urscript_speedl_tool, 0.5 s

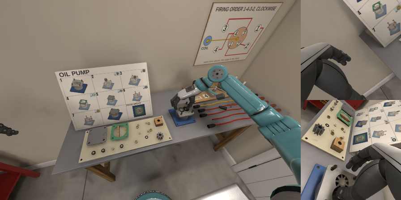R 169 405 358, 1 100 0, -100 1 7, 47, tips 15 18 124, 23 77 125, 7 83 125. L -473 330 116, 0 100 0, 25 0 -97, 96, tips 15 12 123, 21 -106 124, 4 -106 125. Base. Head -14 44. Camera 481, 0 70 71, 100 0 0

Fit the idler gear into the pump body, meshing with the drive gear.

speedl(in_tool([0.079, 0.065, -0.041, 0.00, -0.01, -0.15]), a=5) # right
rq_move(132) # right
set_thumb([0.000, 0.000, 0.000]) # right
set_index([0.000, 0.000, 0.000]) # right
set_middle([-0.001, -0.012, 0.000]) # right
speedl(in_tool([0.000, 0.000, 0.000, 0.00, 0.00, 0.00]), a=5) # left
rq_move(0) # left
set_thumb([0.000, 0.000, 0.000]) # left
set_index([0.000, 0.000, 0.000]) # left
set_middle([0.000, 0.000, 0.000]) # left
set_base([0.000, 0.000, 0.000])
set_head([0.00, 0.00])
